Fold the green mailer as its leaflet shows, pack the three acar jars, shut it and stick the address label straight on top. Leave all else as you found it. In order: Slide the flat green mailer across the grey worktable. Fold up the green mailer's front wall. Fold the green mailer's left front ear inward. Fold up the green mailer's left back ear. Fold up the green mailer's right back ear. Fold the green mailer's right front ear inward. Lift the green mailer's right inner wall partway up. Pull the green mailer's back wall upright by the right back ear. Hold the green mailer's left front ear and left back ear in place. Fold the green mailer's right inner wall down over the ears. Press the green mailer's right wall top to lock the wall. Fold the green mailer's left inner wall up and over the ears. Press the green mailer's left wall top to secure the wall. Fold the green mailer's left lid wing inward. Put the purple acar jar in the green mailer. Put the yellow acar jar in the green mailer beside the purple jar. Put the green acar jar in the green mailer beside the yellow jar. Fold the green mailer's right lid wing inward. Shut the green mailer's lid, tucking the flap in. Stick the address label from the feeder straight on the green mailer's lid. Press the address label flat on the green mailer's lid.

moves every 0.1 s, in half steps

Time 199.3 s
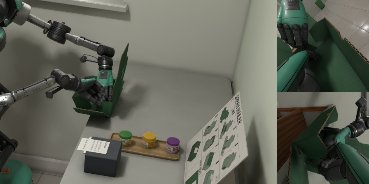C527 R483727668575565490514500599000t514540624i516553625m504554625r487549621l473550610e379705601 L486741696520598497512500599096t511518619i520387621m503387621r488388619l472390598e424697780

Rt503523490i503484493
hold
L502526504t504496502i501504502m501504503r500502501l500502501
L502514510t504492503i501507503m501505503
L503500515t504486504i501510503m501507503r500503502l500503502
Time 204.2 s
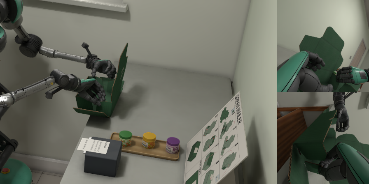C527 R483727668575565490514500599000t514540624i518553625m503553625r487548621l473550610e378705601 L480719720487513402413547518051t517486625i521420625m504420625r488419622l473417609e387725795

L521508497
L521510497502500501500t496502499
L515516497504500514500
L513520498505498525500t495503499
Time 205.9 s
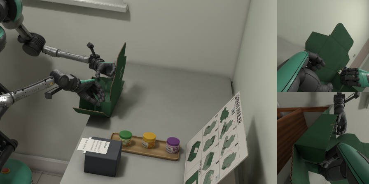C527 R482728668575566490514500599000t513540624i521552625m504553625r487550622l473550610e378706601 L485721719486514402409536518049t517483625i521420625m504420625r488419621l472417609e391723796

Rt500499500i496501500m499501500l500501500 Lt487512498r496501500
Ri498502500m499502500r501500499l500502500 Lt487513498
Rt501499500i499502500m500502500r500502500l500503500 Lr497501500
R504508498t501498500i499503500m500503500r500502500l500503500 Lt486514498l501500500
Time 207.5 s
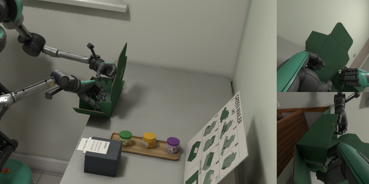C527 R482729668574567489514500599020t515529624i520564625m504564625r488565622l473567610e379706601 L485722719486514402409536518042t519478624i521422625m504421625r490417621l473416609e390723795

R500496500t500497500i501503500m500503500r500503500l500503500 Lt496507501
R489476501m500503500 Li500499500
R479456503t500497500i500503500m500503500r500503500l500503500
R476450503t500497500i500503500m500503500r500503500l500503500 Lt495506500m500499500
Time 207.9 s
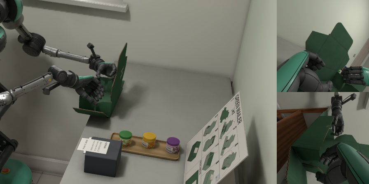C527 R479723668574567489514500599026t515526624i521567625m504567625r488568622l473570610e378704600 L485722719486514402409536518044t520479624i521421625m504421625r490417621l473416609e390723796

R478456495502500501500t500497500i500503500m500503500r500503500l500503500
R485466456505500507500
R491476421508498515500t500497501i500503500m500502500r500502500l500502500 Lt495507500
R495480410512496523500i500502500
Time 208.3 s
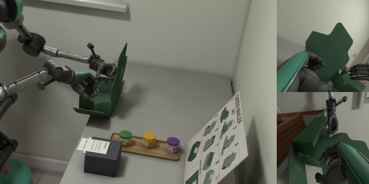C527 R475716658569572493514497599033t515523624i521571625m504570625r488571622l473573610e374698594 L485722720486514402408536518044t520479624i521420625m504420625r490417621l473416609e390723796

R498480419516494527500t500497500i500503500m500503500r500502500l500503500
R499482436519494530500r500502500
R500484450518494531500t500498500i500502500m500502500r500502500l500503500
R504484459518494531500m500502500r500502500
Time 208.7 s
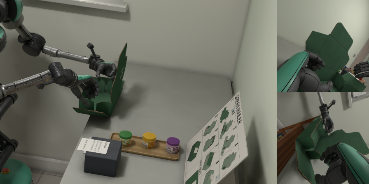C527 R474713646553584506511487599038t515520624i521573625m504573625r488574622l473576610e373693591 L485722719486514402408536518045t520480624i521420625m504420625r490417621l473416609e390723796

R504486461518494531500t500497500i500502500m500503500r500503500l500503500
R504488464518494531500i500502500m500502500
R504490464518494531500i500503500m500502500r500502500
R503492463518494531500t500498500m500502500r500502500l500502500
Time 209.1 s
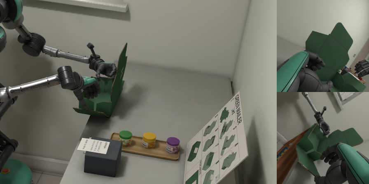C527 R473710639533592520510475596044t515518624i521576625m504576625r488576622l473578610e379692593 L485722719486514402408536518045t520480624i521420625m504420625r490417621l473416609e390723796

R502498460518494531500t500498500i500503500m500503500r500503500l500503500
R502504457517494530500m500502500r500502500
R502512457515496526500t501498500r500502500
R500526453510496522500m500501500
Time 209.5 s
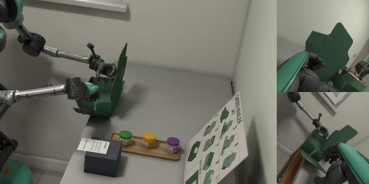C527 R472711630514593533512466593048t515516624i521578625m504578625r488579622l473581610e385691596 L485722719486514402408536518045t520480624i521420625m504420625r490417621l473416609e390723796

R497538451509496518500i500501500
R496544452507498514500t500499500
R496542458504498508500
R499528476502500504500
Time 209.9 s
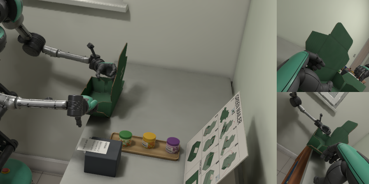C527 R471719621506593537513462592050t515515624i521579625m504579625r488580622l473581610e389691599 L485722719486514402408536518045t521480624i521420625m504420625r490417621l473416609e390723796

R502510491
hold
R503500500
hold
R502506504
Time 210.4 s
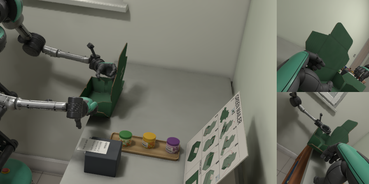C527 R471720621506593537514462592050t515515624i521579625m504579625r488580622l473581610e389691599 L485722719486514402408536518045t521480624i521420625m504420625r490417621l473416609e390723796

R502520513504500501500
R502532523508500499500
R504532532513500498500
R507520538513500498500e499514507
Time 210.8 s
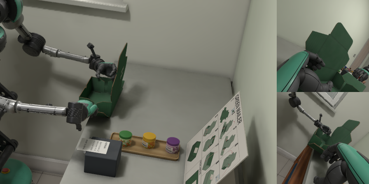C527 R471724625507591542514458589050t515515624i521579625m504579625r488580622l473581610e388695600 L485722719486514402408536518045t521480624i521420625m504420625r490417621l473416609e390723796

R509498542511500499500
R509476545
R510462553500500500500
R512456560497500500500
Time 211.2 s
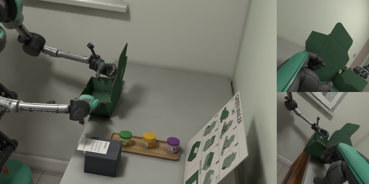C527 R473721634507589546513453587050t515515624i521579625m504579625r488580622l473581610e389696601 L485722719486514402408536518045t521480624i521420625m504420625r490417621l473416609e390723795

R513460568494500500500
R513468574493500502500
R513482577494500500500
R514496580497500500500
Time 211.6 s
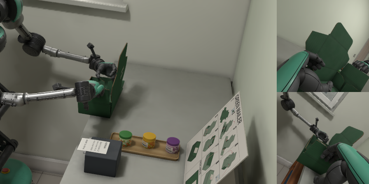C527 R475714649507590542514457589050t515515624i521579625m504579625r488580622l473581610e391696603 L485722719486514402408536518045t521480624i521420625m504420625r490417621l473416609e390723795

R514506580e516508519
R513512577e517508520
R514520567m501501500
R515530557497500500500t500501500i500499500m501500500r500499500
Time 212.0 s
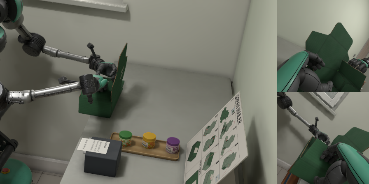C527 R477716664506591542514458590048t515515624i521577625m504578625r488580622l473581610e395698608 L485722719486514402408536518045t521480624i521420625m504420625r490417621l473416609e390723796

R515544550489500501500
R515550544479500503500i499500500m499500500r500497500l500498500
R513542534469500505500t500505500i500497500m499500500r500498500
R510528522468500504500t500511499i500494499m500498500
